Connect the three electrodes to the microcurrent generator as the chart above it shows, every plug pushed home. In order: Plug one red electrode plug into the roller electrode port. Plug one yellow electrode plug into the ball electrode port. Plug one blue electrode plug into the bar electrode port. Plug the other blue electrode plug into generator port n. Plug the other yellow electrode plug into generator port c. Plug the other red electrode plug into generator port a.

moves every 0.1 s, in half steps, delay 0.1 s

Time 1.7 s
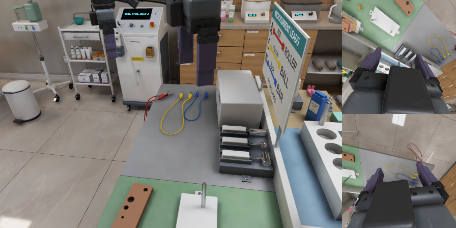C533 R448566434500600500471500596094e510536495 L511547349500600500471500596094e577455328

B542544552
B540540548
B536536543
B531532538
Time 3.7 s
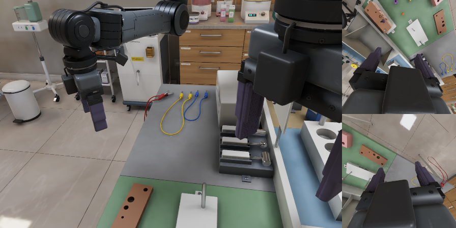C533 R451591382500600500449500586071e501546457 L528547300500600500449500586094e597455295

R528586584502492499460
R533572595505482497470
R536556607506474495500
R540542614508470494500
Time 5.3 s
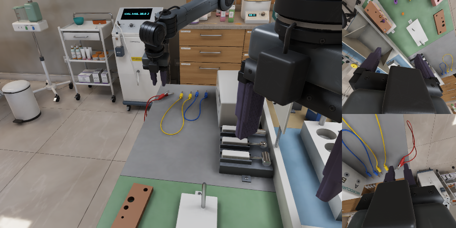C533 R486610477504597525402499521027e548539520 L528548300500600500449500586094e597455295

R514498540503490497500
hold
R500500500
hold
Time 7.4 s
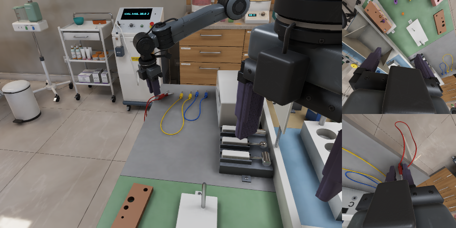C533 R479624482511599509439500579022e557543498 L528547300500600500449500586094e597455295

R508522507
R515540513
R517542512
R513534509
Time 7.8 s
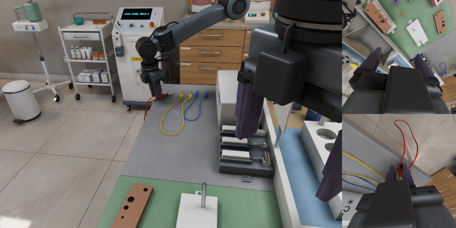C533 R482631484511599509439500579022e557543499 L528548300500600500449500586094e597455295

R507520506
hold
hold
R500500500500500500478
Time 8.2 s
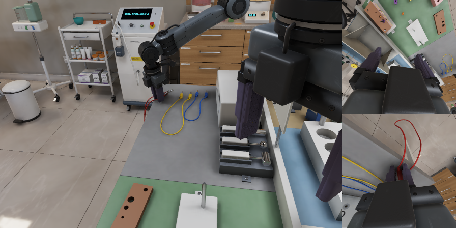C533 R483634484511599509439500579022e557543499 L528547300500600500449500586094e597455295

hold
hold
hold
hold
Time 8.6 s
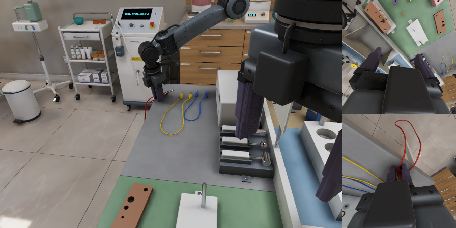C533 R483634484511599509439500579013e557543499 L528548300500600500449500586094e597455295

hold
hold
hold
hold
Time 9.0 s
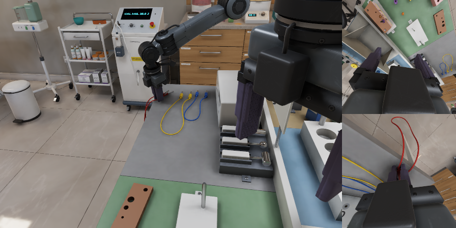C533 R483634484511599509439500579012e557543499 L528547300500600500449500586094e597455295

hold
hold
hold
hold
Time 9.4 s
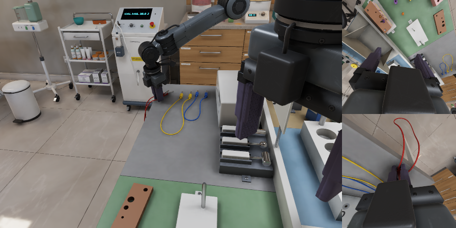C533 R483634484511599509439500579012e557543499 L528547300500600500449500586094e597455295

hold
hold
hold
hold
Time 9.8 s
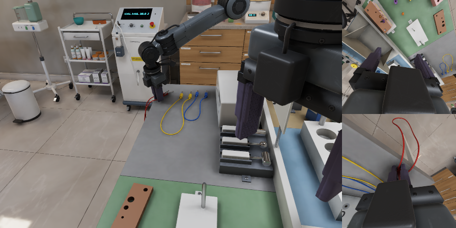C533 R483634484511599509439500579012e557543499 L528547300500600500449500586094e597455295

hold
hold
hold
hold
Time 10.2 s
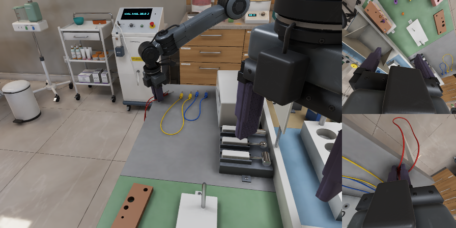C533 R483634484511599509439500579012e557543499 L528547300500600500449500586094e597455295

hold
hold
hold
hold
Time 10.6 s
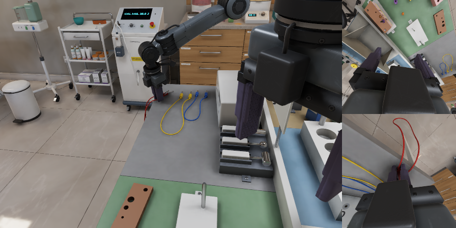C533 R483634484511599509439500579012e557543499 L528547300500600500449500586094e597455295

hold
hold
hold
hold
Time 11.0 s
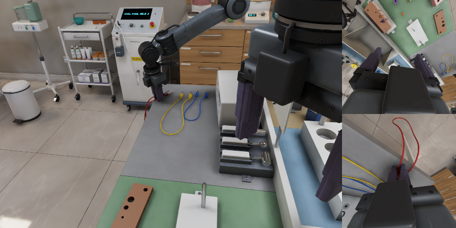C533 R483634484511599509439500579012e557543499 L528547300500600500449500586094e597455295

hold
hold
R498476496498502501500
R498450490499506503500
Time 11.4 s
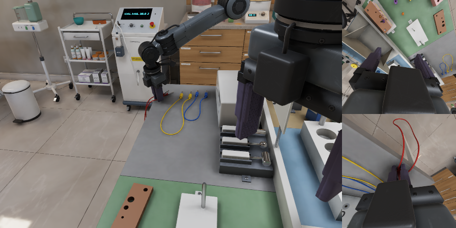C533 R482632484511599508439500579012e558542499 L528548300500600500449500586094e597455295

R498440468500512504500
R499440445499516507500
R500456425497518508500
R504474410497520508500
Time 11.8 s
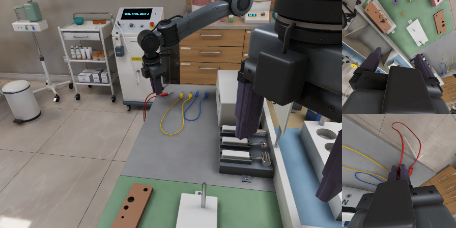C533 R482620473507600506448498586012e559541503 L528548300500600500449500586094e597455295

R505486401499520507500
R505492401496520506500
R507496400496520506500
R510496398497520508500
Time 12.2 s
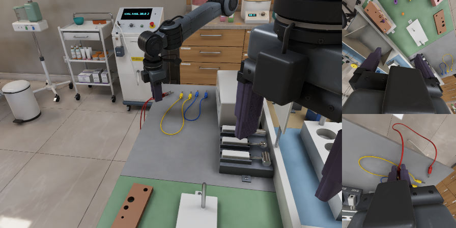C533 R484617451502600504463497593012e545544511 L528547300500600500449500586094e597455295

R506496403497520508500
R506494403496520506500
R509494401497520508500
R510496403497520508500
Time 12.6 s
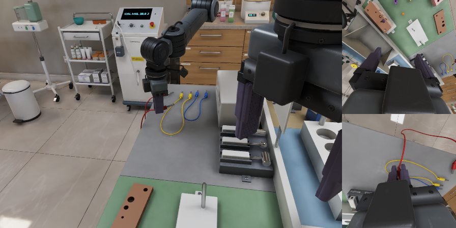C533 R485617432497600503476496597012e532548509 L528547300500600500449500586094e597455295

R515498405497520508500
R525500402496520506500
R532504408497518508500
R541508413499518507500
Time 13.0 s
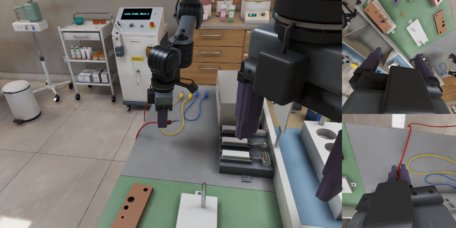C533 R489617411491600502492497600012e517551497 L528548300500600500449500586094e597455295

R552512421497520508500
R563514427496520506500
R570518437496520506500
R571520443497518508500
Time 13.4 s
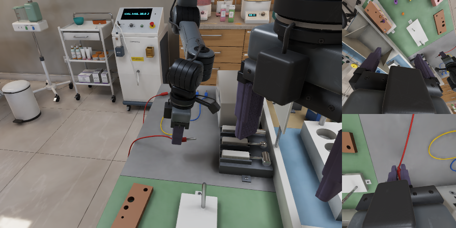C533 R504620392485599503509499600012e512552477 L528548300500600500449500586094e597455295

R566520461498514505500
R558518478499510503500
R535512490499506503500
hold
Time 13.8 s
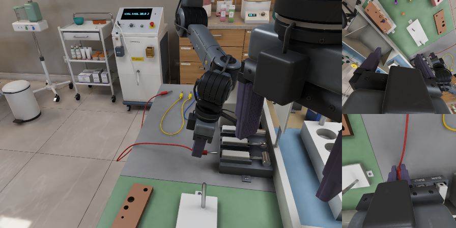C533 R515624386482598503517500599012e516551469 L528548300500600500449500586094e597455295

R498500501
hold
hold
hold
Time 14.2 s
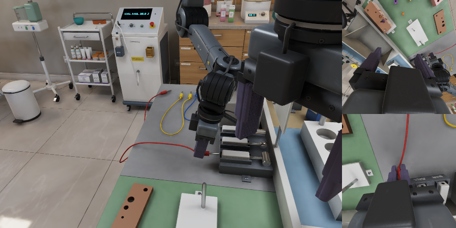C533 R515624386482598503517500598012e516551468 L528548300500600500449500586094e597455295

hold
hold
hold
hold
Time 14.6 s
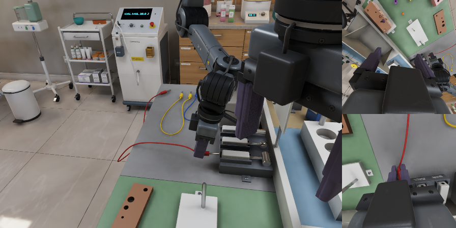C533 R515624386482598503517500599012e516551468 L528547300500600500449500586094e597455295

hold
hold
hold
R504500498502500504500
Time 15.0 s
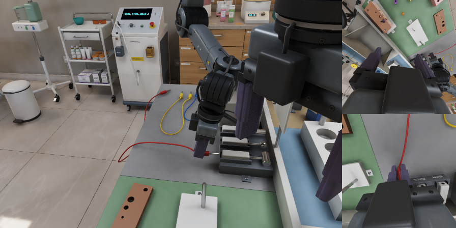C533 R515624386482598503517500599012e516551468 L528547300500600500449500586094e597455295

R505500497502500508500
R507500497
R510500498
R511500499
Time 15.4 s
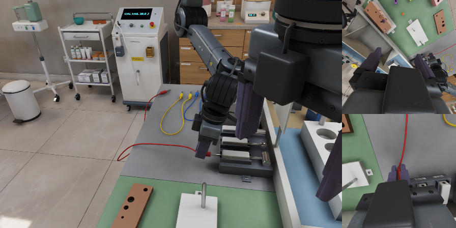C533 R517624386478597504517500599012e515550466 L528547300500600500449500586094e597455295

R513500499
R512500497
R512500497
R506500499
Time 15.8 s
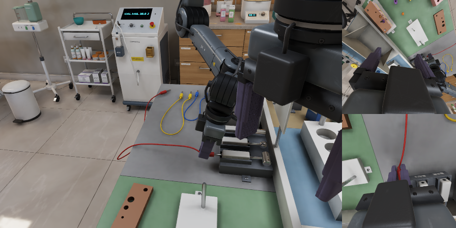C533 R519624385478597504517500598012e516550465 L528548300500600500449500586094e597455295

hold
hold
hold
R503500501
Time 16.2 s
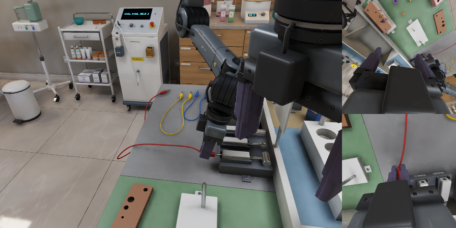C533 R519624385478597504517500598012e516550465 L528547300500600500449500586094e597455295

R514500498
R526498495501500497500
R532498494499500494500
R534498493
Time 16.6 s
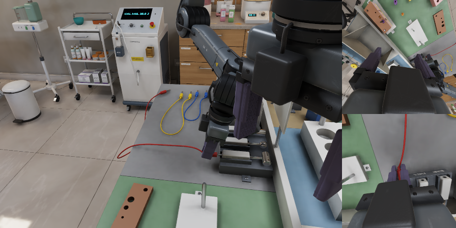C533 R522624385478598504518500598012e517550464 L527547300500600500449500586094e597455295

R536496492
R542496491
R544498491
R532498492499500494500
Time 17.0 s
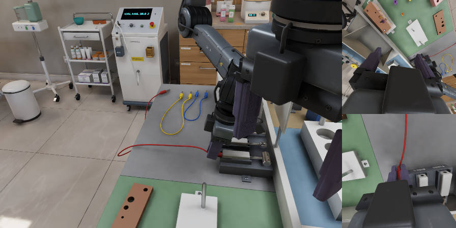C533 R525624384478597504518500598013e518550463 L527548300500600500449500586094e597455295

R532498492
hold
hold
hold
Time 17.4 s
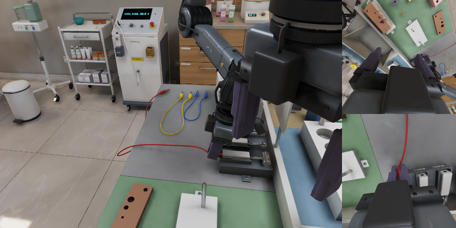C533 R525624384478597505518499598012e519550463 L527548301500600500449500586094e597455295

R515498495498498496510
R504500498498498501509
R499500498
hold
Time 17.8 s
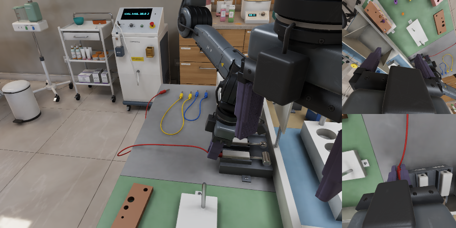C533 R525624384477597504517500599012e518550463 L528548300500600500449500586094e597455295

hold
hold
hold
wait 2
R491468509502490499500
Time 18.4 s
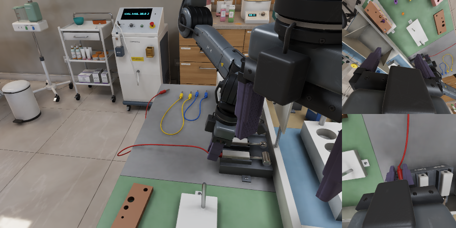C533 R525624384478597504517500598021e518550463 L528547300500600500449500586094e597455295

R482438524503478497500
R478448561504464494500
R484474598506454493500
R488494618506448495500
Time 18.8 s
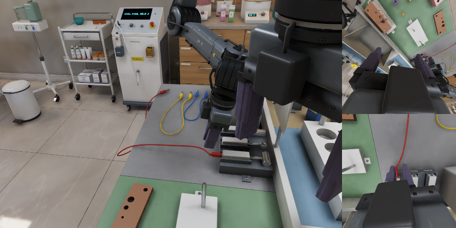C533 R521614393480598501497498600021e504551477 L528547300500600500449500586094e597455295

R491500619504448494500
R491502619506448493500
R492504621506448493500
R491504619506450493500
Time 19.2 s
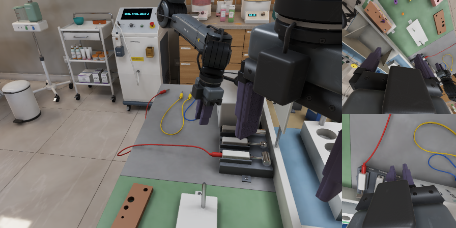C533 R519614419485599498458496591021e499547506 L528547300500600500449500586094e597455295

R491504619506450493500
R491504619504450494500
R491504619504450494500
R491502619506448495500e557420614
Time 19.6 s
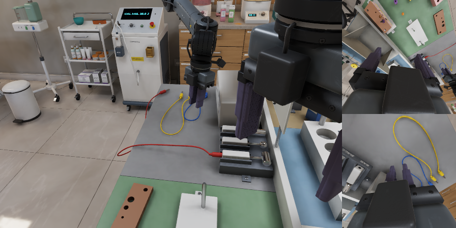C533 R518615446492600497427496568021e510534536 L528547300500600500449500586094e597455295

R491504619506448495500e543414597
R487512614504452494500e520420577
R492524605504454494500e492432554
R492538579505460496500
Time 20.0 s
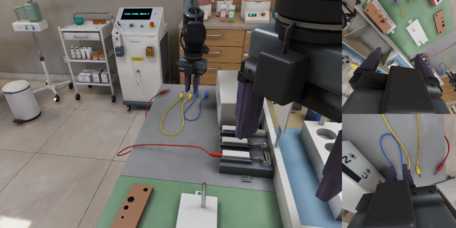C533 R515617471497600498406498535021e514517553 L528548300500600500449500586094e597455295

R496546548503470497500
R498532521501484497500
R501510506
hold
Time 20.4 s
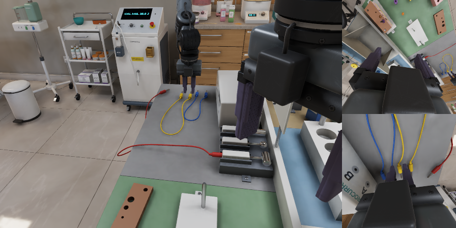C533 R515624481500600500401500516021e512515554 L528548300500600500449500586094e597455295

hold
R501522511
R502542519500502500500
R501544517
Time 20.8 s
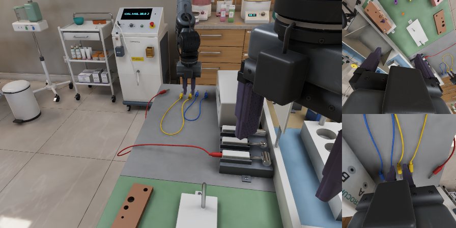C533 R515627482500600500401500517021e512516553 L528548300500600500449500586094e597455295

R502536508500502500500
R499520503
R500506500
hold
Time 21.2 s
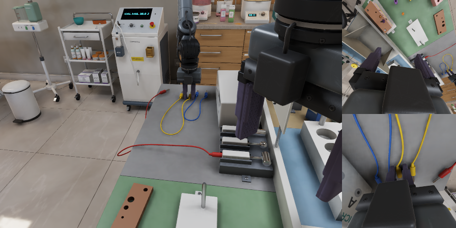C533 R515634484500600500402500518021e513518552 L528547300500600500449500586094e597455295

R500500500500500500490
hold
hold
hold
hold
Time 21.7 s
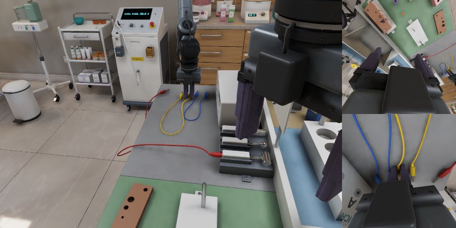C533 R515634484500600500402500518013e513518552 L528547300500600500449500586094e597455295

R500504500
R500508500
R500508500
R500506500
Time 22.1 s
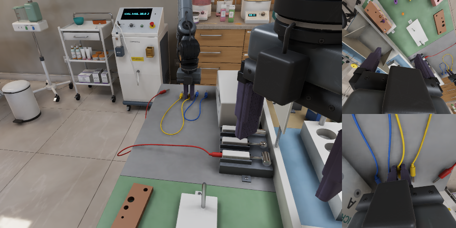C533 R515634484500600500402500518013e513519551 L528548300500600500449500586094e597455295

hold
hold
R500466500500512500493
R500428491500528500493
R499424454500542500493
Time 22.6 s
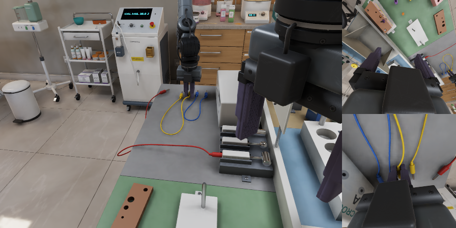C533 R515627483500600500404500528013e514515554 L528548300500600500449500586094e597455295

R497442413500554500500
R497470384500560500500
R496490378500560500500
R497498374500558500500
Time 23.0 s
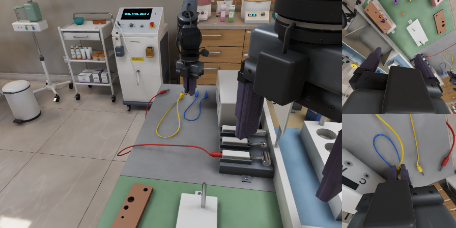C533 R514619461500600500425500566012e528528543 L528548300500600500449500586094e597455295

R496500372500558500500
R494500373500558500500
R495498375500558500500
R497498376500558500500
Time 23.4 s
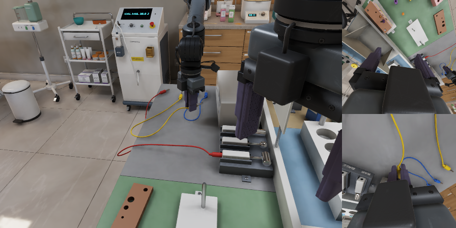C533 R513619436500600500456500590012e528541526 L528547300500600500449500586094e597455295

R497500376498558501500
R501504378498556501500
R508510388500554500500
R526524422500544500500
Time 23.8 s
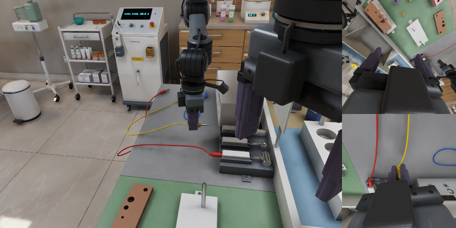C533 R514620406500600500504500600012e523552494 L528547300500600500449500586094e597455295

R536536459498530501500
R525526488498514501500
R508508498
R500500500500500500500
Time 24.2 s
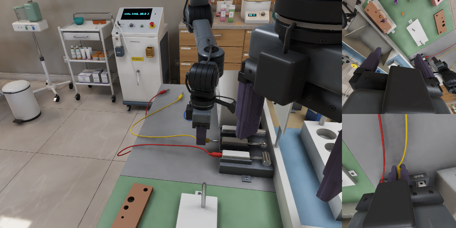C533 R519625401500600500518500598012e524552488 L528548300500600500449500586094e597455295

hold
hold
R502500499
R508500498
R513500499
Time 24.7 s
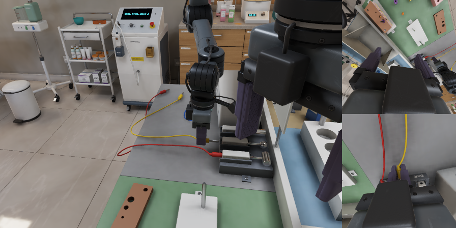C533 R519625401500600500518500598012e524552488 L528548300500600500449500586094e597455295

R513500499
R510500498
R510500498
R510500498
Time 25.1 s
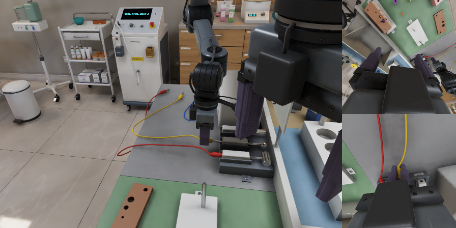C533 R522625400500600500518500598012e524552488 L528548300500600500449500586094e597455295

R511500499
R508500498
hold
R500500500
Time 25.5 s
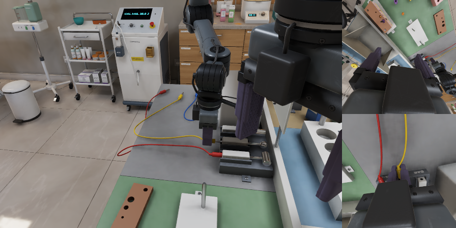C533 R524625400500600500518500598012e524552487 L528548300500600500449500586094e597455295

hold
R504500500
R516500497499500498500
R526498495500500496500
R532498492
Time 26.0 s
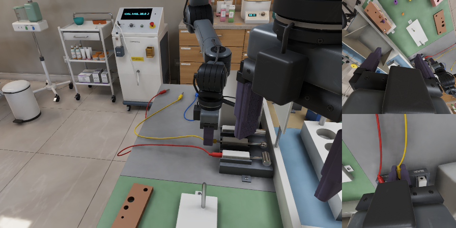C533 R526625400501600500518500598012e525552487 L528548300500600500449500586094e597455295

R530498493498500496500
R534498493
R539498493
R532498492
